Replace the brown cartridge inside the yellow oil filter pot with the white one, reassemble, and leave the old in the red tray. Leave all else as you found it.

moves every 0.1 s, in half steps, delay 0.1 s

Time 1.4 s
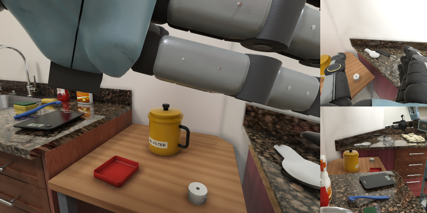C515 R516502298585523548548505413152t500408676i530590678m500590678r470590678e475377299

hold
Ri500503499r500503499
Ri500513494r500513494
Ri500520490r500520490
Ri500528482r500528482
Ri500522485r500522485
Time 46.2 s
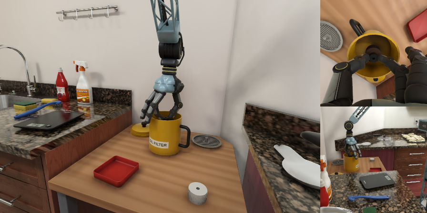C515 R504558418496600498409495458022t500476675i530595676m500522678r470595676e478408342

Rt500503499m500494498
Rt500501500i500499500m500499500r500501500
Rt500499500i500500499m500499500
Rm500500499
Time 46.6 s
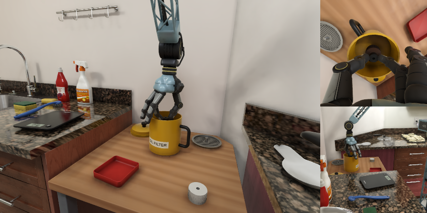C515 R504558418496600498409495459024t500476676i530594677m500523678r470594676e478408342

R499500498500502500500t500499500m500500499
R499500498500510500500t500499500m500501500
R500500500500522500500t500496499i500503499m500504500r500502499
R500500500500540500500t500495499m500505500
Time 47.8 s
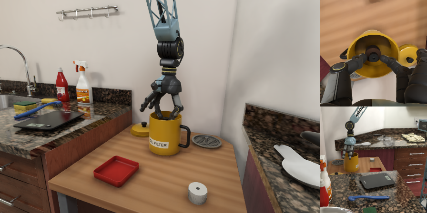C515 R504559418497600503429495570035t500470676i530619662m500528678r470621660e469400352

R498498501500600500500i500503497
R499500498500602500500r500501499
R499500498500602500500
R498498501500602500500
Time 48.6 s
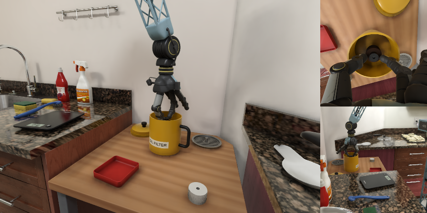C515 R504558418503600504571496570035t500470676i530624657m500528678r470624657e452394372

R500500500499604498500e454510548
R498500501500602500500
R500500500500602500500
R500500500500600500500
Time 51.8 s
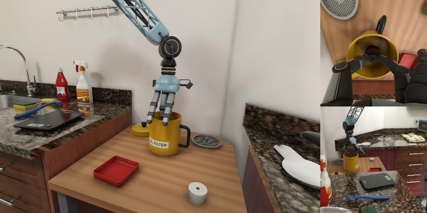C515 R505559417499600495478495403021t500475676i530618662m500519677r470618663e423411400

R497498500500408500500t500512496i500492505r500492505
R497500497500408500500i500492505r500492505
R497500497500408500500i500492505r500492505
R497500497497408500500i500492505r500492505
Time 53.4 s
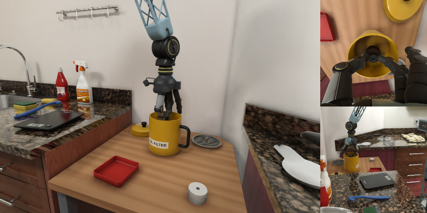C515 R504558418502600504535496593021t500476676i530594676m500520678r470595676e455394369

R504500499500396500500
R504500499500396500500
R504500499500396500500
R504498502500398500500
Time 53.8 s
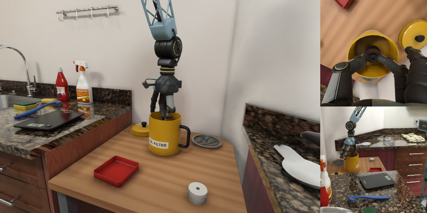C515 R504558418498600504458496591021t500476676i530594676m500520678r470595676e464396358

R504500502500400500500
R504500502500400500500
R503500503500400500500
R503500503500402500500
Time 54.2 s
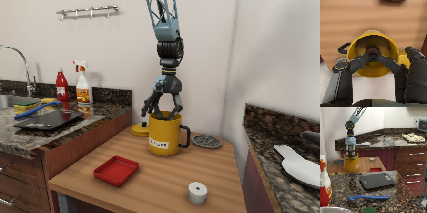C515 R504558418496600501407495536021t500476676i530594676m500520678r470595676e471401350

R500500503500404500500
R500498503500414500500
R500496503500448500500
hold
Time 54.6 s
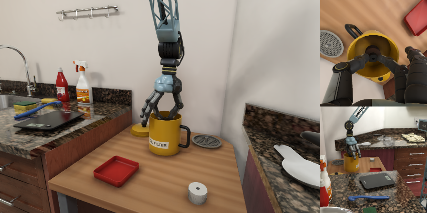C515 R504558418496600498406495466021t500476676i530594676m500520678r470595676e476406344

hold
R498498501
hold
hold
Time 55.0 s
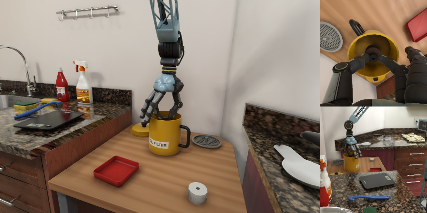C515 R504558418496600498409495459021t500476676i530594676m500520678r470595676e476406344

R498488501
R498474501
R500460500
R502454496
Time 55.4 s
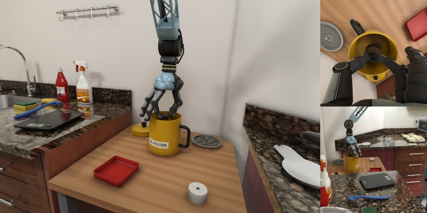C515 R504554418496600498409495459021t500476676i530594676m500520678r470595676e475402343

R508450488500506500500
R514452477500512500500
R527462458500522500500
R537476442499530498500
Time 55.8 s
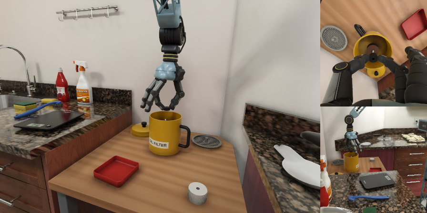C515 R506545416496600498407496463021t500476676i530594676m500520678r470595676e474396340

R543488433500534497500
R544494432500536497500
R544498432499536498500e510492460
R546504431499536498500e510496462
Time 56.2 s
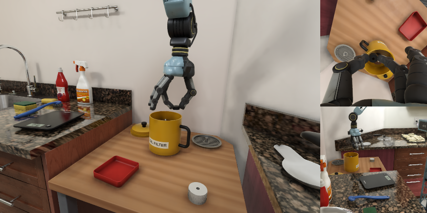C515 R516541400498600499400498491021t500476676i530594676m500520678r470595676e476390330

R546518431500536500500
R543532433502534499500
R541556438500532497500
R535578446500528497500
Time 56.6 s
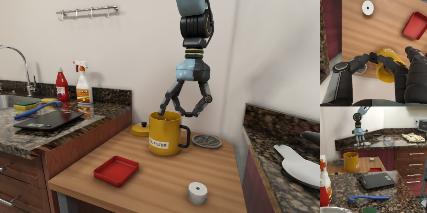C515 R525545387498600500401498515021t500476676i530594676m500520678r470595676e478391324

R527594461500520497500
R519600470500514497500
R513604478499512498500
R511604482500510500500
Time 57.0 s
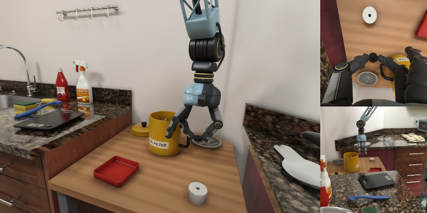C515 R531564378499600500405499531021t500476676i530594676m500520678r470595676e483404324

R508596488502506499500
R505584490500504497500
R503560497
R500538500
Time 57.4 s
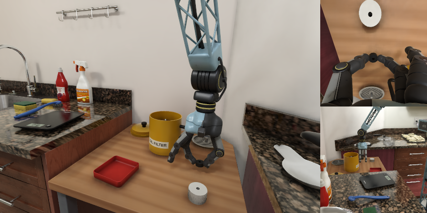C515 R533587375499600500407499537021t500476676i530594676m500520678r470595676e487425327

R500520500
R499512498
R500504500
hold
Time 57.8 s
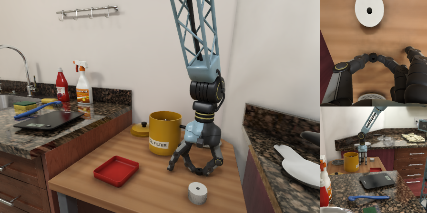C515 R533592375499600500407499537021t500476676i530594676m500520678r470595676e487427327

R500500500
hold
Rt500508497m500488495
Rt500503499m500496499
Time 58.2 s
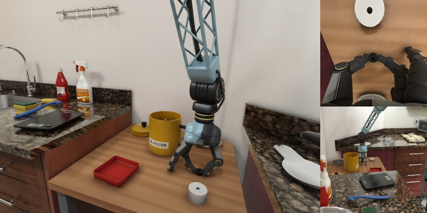C515 R533592375500600500407500537021t500476676i530594676m500520678r470595676e487427327

R498498501500502500500t500499500m500501500
hold
R500500500t500499500
R500500500500498500500t500499500m500500499
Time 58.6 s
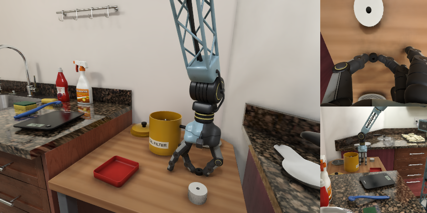C515 R533592375499600500407500538024t500475676i530594676m500522678r470595676e487427328

Rt500497500m500502500
Rt500492500i500510495m500508500r500510495
R499498498t500489500i500517491m500512500r500517491
R499488498t500488500i500517491m500513500r500517490
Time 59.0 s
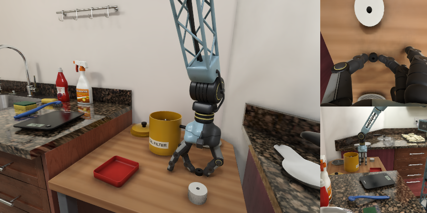C515 R533592375499600500407500537029t500472676i530596676m500525678r470597675e487427328

R500470500i500516490r500516489
R498442501i500514489r500514489
R497420503500502500500t500498500i500512491
R498402504500504500500r500507494
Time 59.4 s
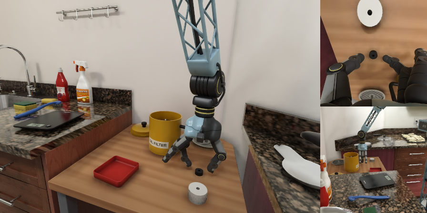C515 R533583375500600500407500537053t500460676i530618662m500537678r470620661e485417326

R495394507500504500500i500504497
R494390508501506502500i500501499
R492390509500506503500
R491392514498508501500
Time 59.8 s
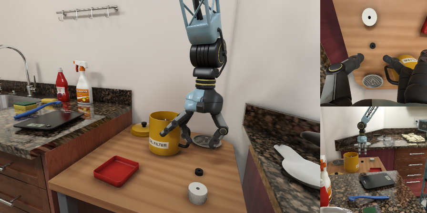C515 R532563376500600501408500540054t500460676i530624657m500537678r470624657e482402324

R486394520498512501500e471424491
R476402537501522502500e467432502
R465416552501532502500
R451442569500542503500
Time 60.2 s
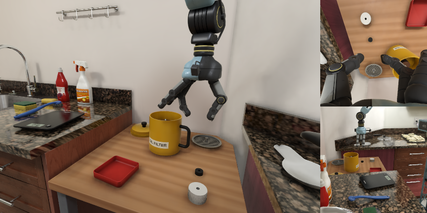C515 R529540381500600501413500550054t500460676i530624657m500537678r470624657e475385323

R445466583500550503500
R440492590501554502500
R442512588501554502500
R445538583501550502500
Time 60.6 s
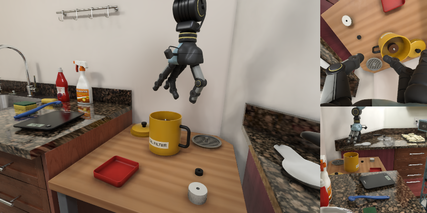C515 R516532400500600502441498581054t500460676i530624657m500537678r470624657e464378341

R451558575501544502500
R460568561503536500500
R470568545503528500500
R481552527501518502500
